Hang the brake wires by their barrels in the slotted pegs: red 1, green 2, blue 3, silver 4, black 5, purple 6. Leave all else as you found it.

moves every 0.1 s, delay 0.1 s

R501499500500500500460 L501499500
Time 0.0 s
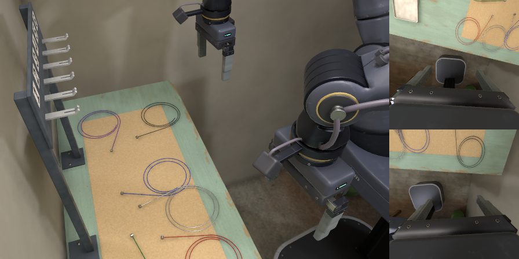C544 R512625436500600500454500589110e581532446 L539619328500600500454500589110e610532311

R499501494500503500460
R494505485500506500460
R489509473500511500460
R484513464500516500460
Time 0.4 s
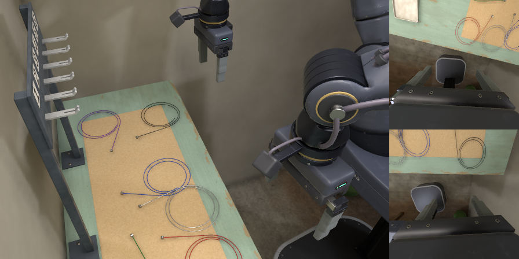C544 R509628431500600500462500593071e577534448 L539619328500600500454500589110e610532311

R481516457500519501460 L502500499
R480517456500520501460
R480516456500521500500
R480517456500521500500
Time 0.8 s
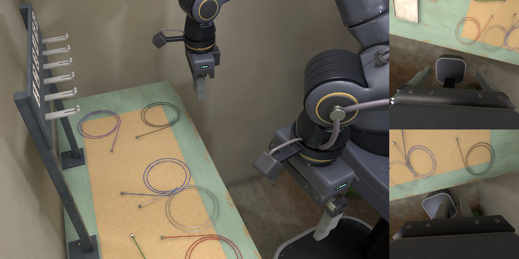C544 R500635413501600500490500599017e561542448 L539619328500600500454500589110e610532311

R480517456500520501500
R480516456500520501500e464522481
R480516455500520501500e465523478
R480516456500520501500
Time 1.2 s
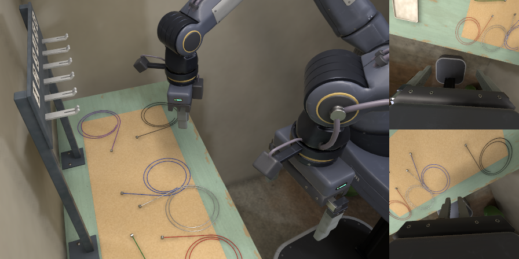C544 R492641397500600500515499599017e549548442 L539619328500600500454500589110e610532311

R480516457500520501500
R481516457499520500500
R480517456499520500500
R480516456500520501500
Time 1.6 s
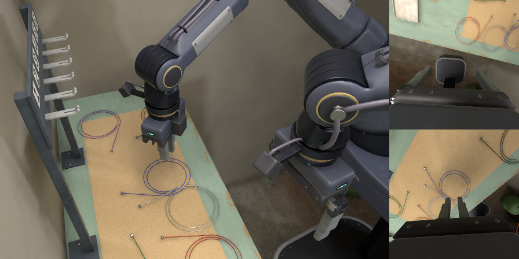C544 R481650377501600500546500589017e534560426 L539619328500600500454500589110e610532311

R480516456500520501500
R480516456500520501500
R479517457500520501500e485533458
R480516457500520501500e488536457
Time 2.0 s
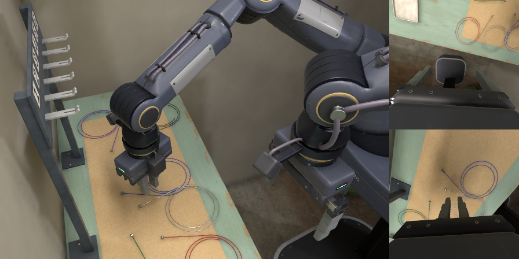C544 R472657359501600501570499572017e526572408 L539619328500600500454500589110e610532311

R482515461499518501500 L501499500
R486511469499514501500
R491507480500509501500
R495504488500506501500
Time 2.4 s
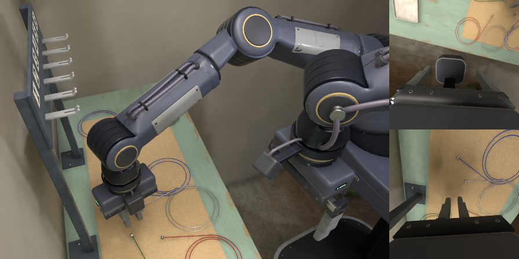C544 R466662345500600500583499555017e524584394 L539619328500600500454500589110e610532311

R498501494
R499500498
R500499499500500500500
R501499500
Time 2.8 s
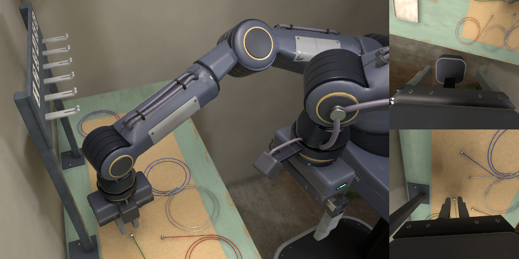C544 R464663344500600500585500553017e524586391 L539619328500600500454500589110e610532311

hold
hold
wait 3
R503498500
hold
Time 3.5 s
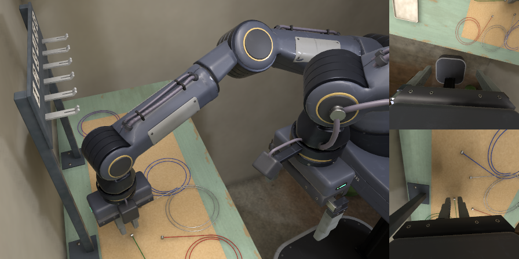C544 R465663344500600500585500553017e524585392 L539619328500600500454500589110e610532311

hold
hold
R501506500
R501512500500499500500
R502514500
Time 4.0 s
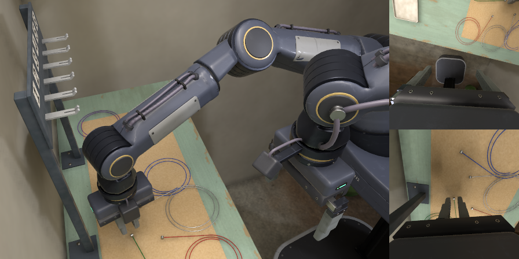C544 R465664344500600500585500553017e524587391 L539619328500600500454500589110e610532311

R501510500
R502506500
R501503500
hold
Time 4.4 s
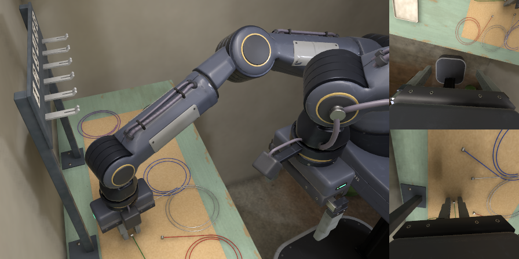C544 R465668344500600500584499554017e524588391 L539619328500600500454500589110e610532311

R501500500
hold
hold
R501499500500499500483
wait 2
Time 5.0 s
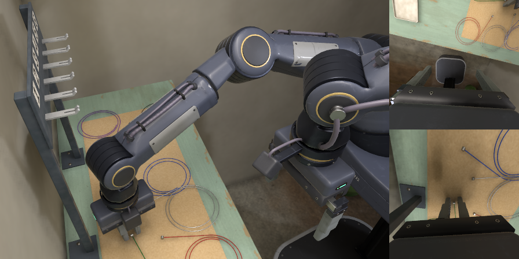C544 R465669344500600500584499554017e524589391 L539619328500600500454500589110e610532311

hold
R502499501
hold
hold
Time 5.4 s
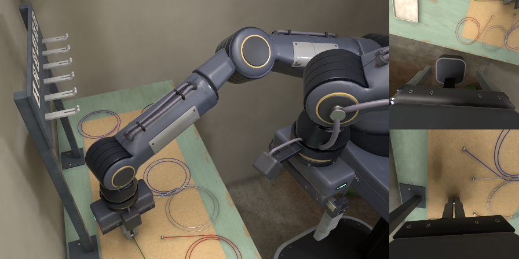C544 R465669344501600500584499554005e524589391 L539619328500600500454500589110e610532311

R501499500
R502493500500500501500
R504482501501500502500
R508466503504499503500
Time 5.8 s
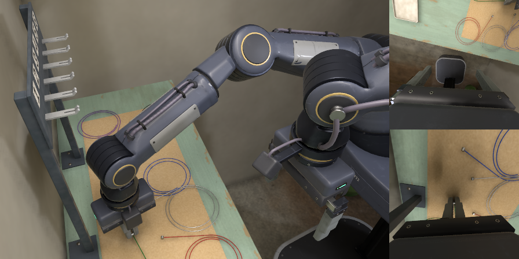C544 R465666344499600501584500554005e524586392 L539619328500600500454500589110e610532311

R513453506508497505500
R515445507510495507500e515459503
R516442508512493508500e517460502
R513443509512491509500
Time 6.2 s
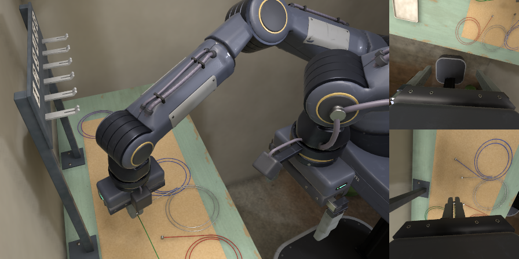C544 R471645346489599513580500560005e530568394 L539619328500600500454500589110e610532311

R509446508511489509500
R504448508511486509500
R499454506509485509500
R495459505508484509500
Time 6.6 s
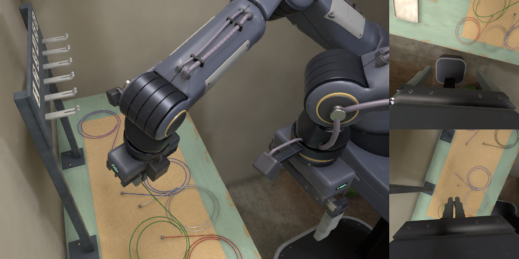C544 R472624349473593524567500574005e538555395 L539619328500600500454500589110e610532311

R492465505506483508500
R491467504505482507500
R490470504504482507500
R491472503504482508500e507490515
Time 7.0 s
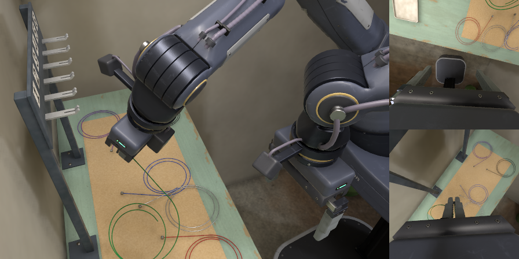C544 R468610351457587522546500589005e543548398 L539619328500600500454500589110e610532311

R491473504503483508500
R492473505503482509500
R494473504502482509500
R497473505501482509500
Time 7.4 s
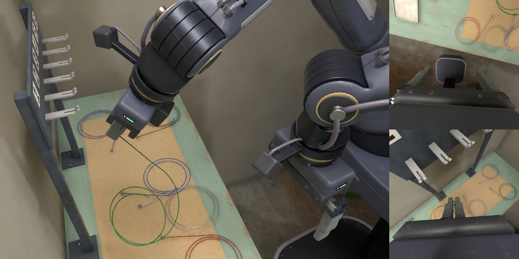C544 R465599353442580513521500598005e548543407 L539619328500600500454500589110e610532311

R498473505501483509500
R499473505501483510500
R499474505500483510500
R499474504499483510500
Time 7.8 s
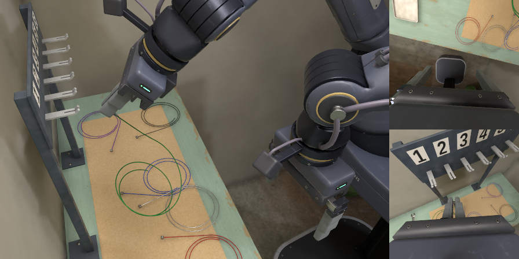C544 R463588355430571498497500600005e554537417 L539619328500600500454500589110e610532311

R497473503498483510500
R495476502498484509500
R494481501498487508500
R495485500499490506500
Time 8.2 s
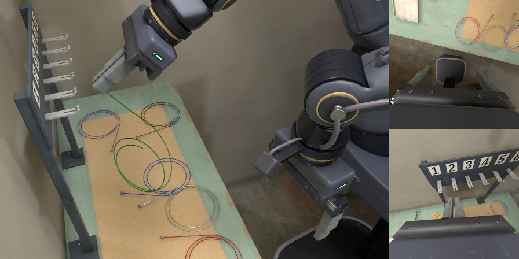C544 R462580356424563481476500597005e559535423 L539619328500600500454500589110e610532311

R497490499499494503500
R499494499499497502500
hold
R501499500
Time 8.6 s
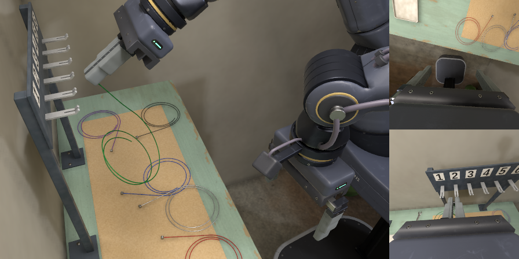C544 R460576356423558474468500595005e560535426 L539619328500600500454500589110e610532311

hold
hold
hold
hold
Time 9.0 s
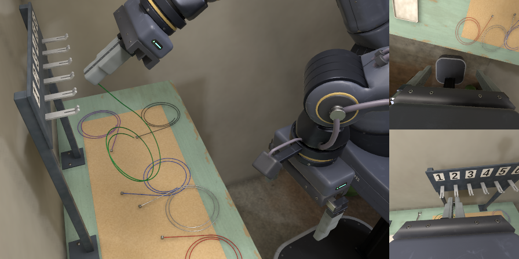C544 R460576356423558474468500595005e560535426 L539619328500600500454500589110e610532311

hold
hold
hold
hold
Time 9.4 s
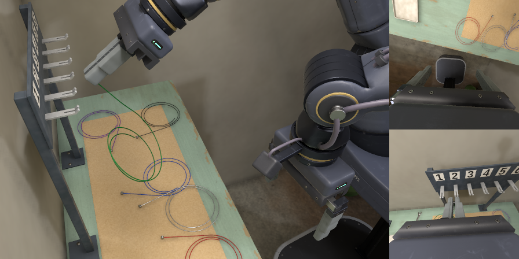C544 R460576356423558474468500595005e560535426 L539619328500600500454500589110e610532311

hold
hold
hold
hold
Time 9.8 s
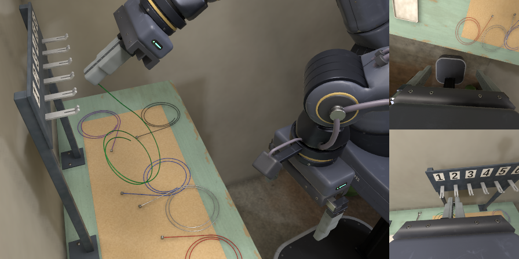C544 R460576356423558474468500595005e560535426 L539619328500600500454500589110e610532311

hold
hold
hold
hold
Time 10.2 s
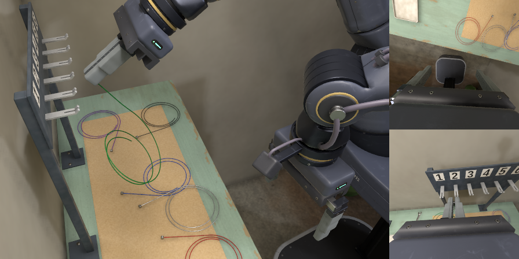C544 R460576356423558474468500595005e560535426 L539619328500600500454500589110e610532311

hold
hold
hold
R494501501
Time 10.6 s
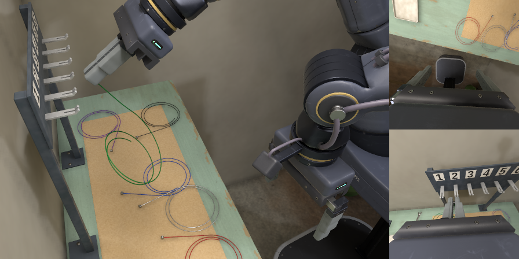C544 R460576356423558474468500595005e560535426 L539619328500600500454500589110e610532311

R487504501500499500500
R485505500
R488503498
R491501496
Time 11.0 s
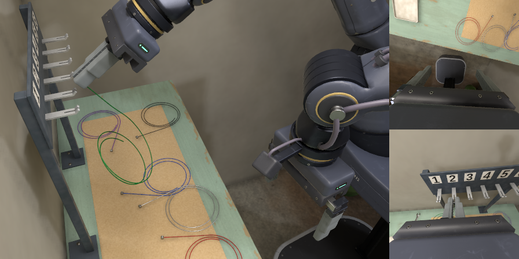C544 R454578356423559474468500595005e557537425 L539619328500600500454500589110e610532311

R493500496
R493500496
R494500497
R495502497
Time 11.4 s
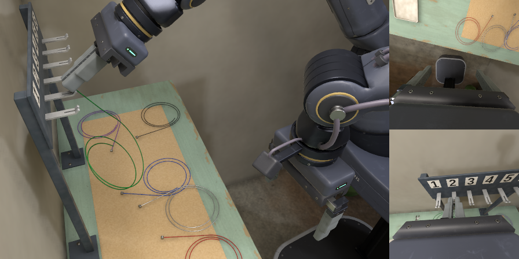C544 R450579355423559474468500595005e553539423 L539619328500600500454500589110e610532311

R495502498
R497502499
R499501499
hold
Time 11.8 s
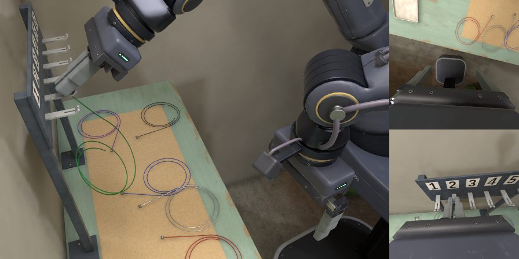C544 R448580354423559474468500595005e551540422 L539619328500600500454500589110e610532311

hold
R501499500
hold
hold
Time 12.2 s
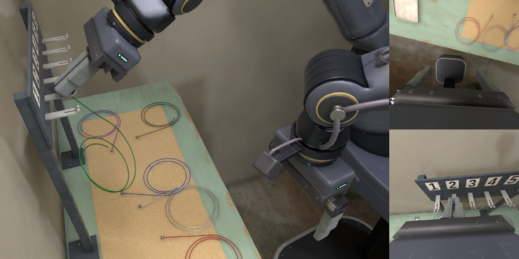C544 R448580354423559474468500595005e551540422 L539619328500600500454500589110e610532311

hold
hold
R502499500500500500512
hold
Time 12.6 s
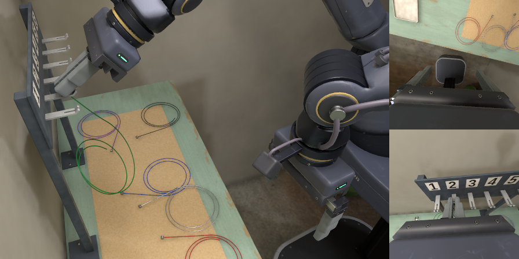C544 R448580354423559474468500595005e551540422 L539619328500600500454500589110e610532311

hold
hold
hold
hold
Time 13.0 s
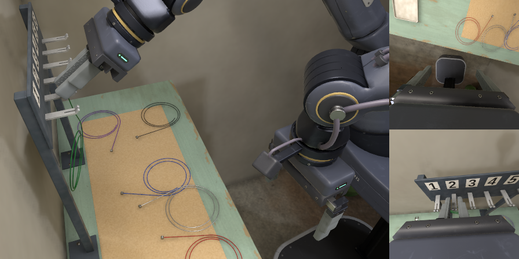C544 R448580354423559474468500595017e551540422 L539619328500600500454500589110e610532311

hold
hold
hold
R511494502501501499500
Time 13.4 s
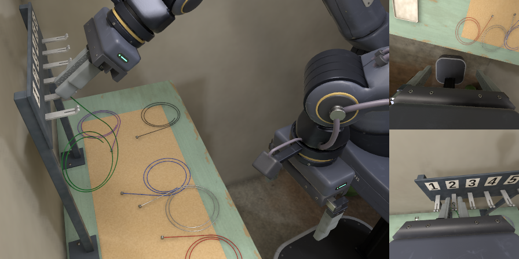C544 R448580354423559474468500595017e551540422 L539619328500600500454500589110e610532311

R522491504501501497500e510493507
R535504504503502491500e511492507
R542523503505504486500e508495502
R539541498505505483500e499500495
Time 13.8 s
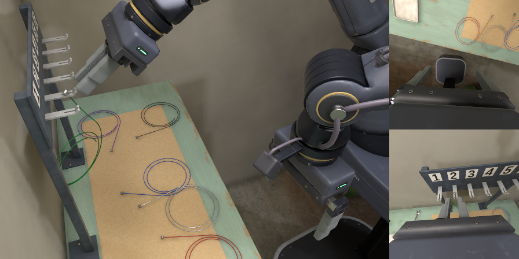C544 R461583356430568479471500596017e556537424 L539619328500600500454500589110e610532311

R531550495505506482500
R522555493505506482500
R517557491505505483500
R513556489504505484500
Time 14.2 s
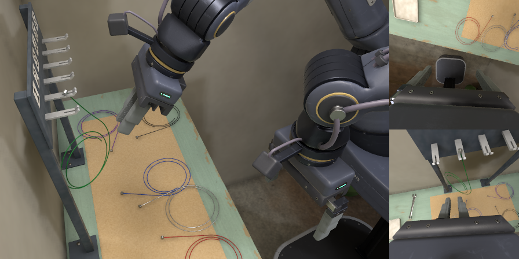C544 R470605353448584489479500598017e550541419 L539619328500600500454500589110e610532311

R511557488503505485500
R509556488503504485500e472528480
R510555489503504485500e472531481
R511556489502505485500
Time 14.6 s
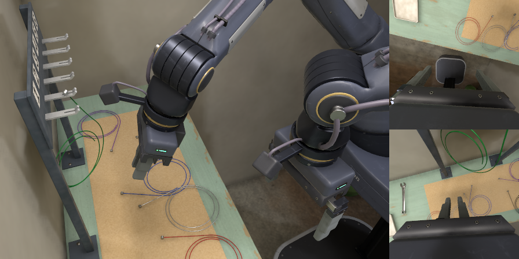C544 R474629348468594495485500599017e539552411 L539619328500600500454500589110e610532311

R512554489502505485500
R513555489502505484500
R512551490501505485500
R511544491501504488500
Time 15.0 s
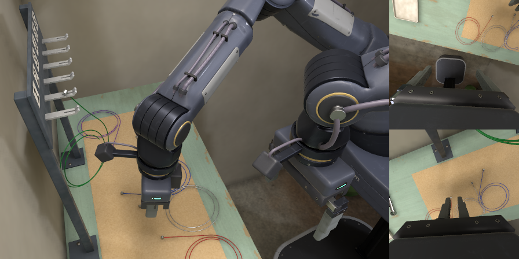C544 R478650344487599499492500600017e532562404 L539619328500600500454500589110e610532311

R508533493501503491500
R506521495500502494500
R504512498500501496500
R502504499
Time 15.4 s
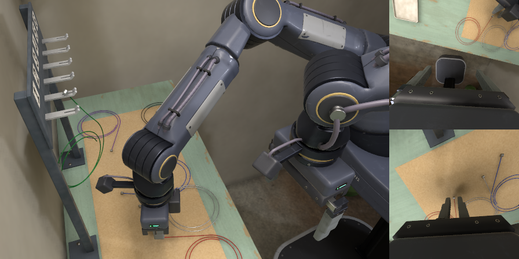C544 R481663341499600500496500600017e527573398 L539619328500600500454500589110e610532311

hold
hold
hold
hold
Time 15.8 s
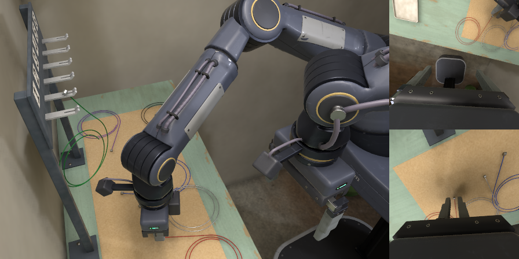C544 R481663341500600500496500600017e526575398 L539619328500600500454500589110e610532311

hold
R500505500500499500500e497508501
R499510500500498500500
R499512500
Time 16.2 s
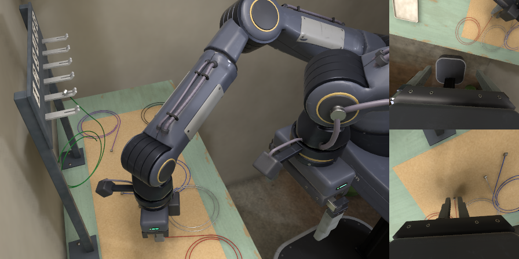C544 R481666341500600500494500600017e525577398 L539619328500600500454500589110e610532311

R500509500
R501506500
R501503500
R501501500
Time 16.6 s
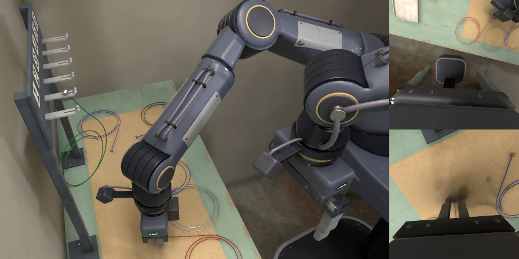C544 R480669341500600500494500600017e525579397 L539619328500600500454500589110e610532311

hold
hold
R501499500500500500483
hold
hold
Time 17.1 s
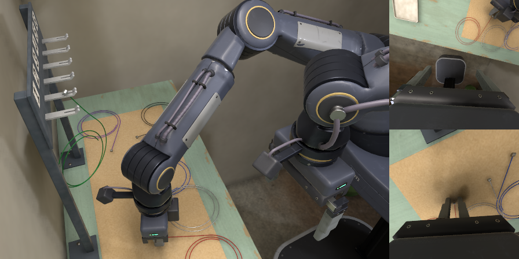C544 R480669341500600500494500600016e525579397 L539619328500600500454500589110e610532311

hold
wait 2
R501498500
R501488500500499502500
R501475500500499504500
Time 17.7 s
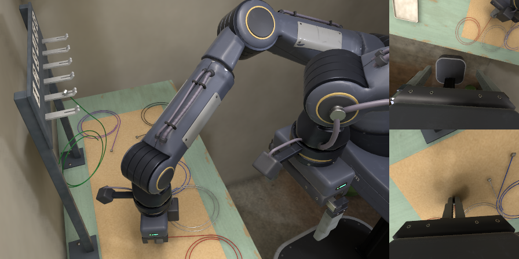C544 R480668341500600500494500600005e525578397 L539619328500600500454500589110e610532311

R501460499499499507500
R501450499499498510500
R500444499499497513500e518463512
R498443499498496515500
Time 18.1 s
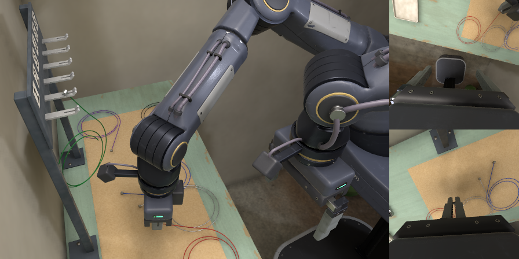C544 R480648340485599499491500600006e531563401 L539619328500600500454500589110e610532311

R495443501498496516500
R493443503498496516500
R492444504498496516500
R490444505497495516500
